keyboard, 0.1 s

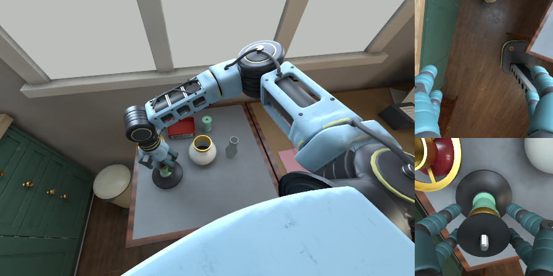R -162 517 240, 0 100 0, 99 0 -16, 54, tips 19 -35 131, 19 35 131, -19 35 131, -19 -35 131. L -518 164 -70, 0 100 0, 88 0 47, 112, tips 19 66 131, 19 -66 131, -19 -66 131, -19 66 131. Base. Head -28 56. Camera 625, 0 83 56, 100 0 0

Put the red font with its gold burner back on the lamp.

R> r11 x1
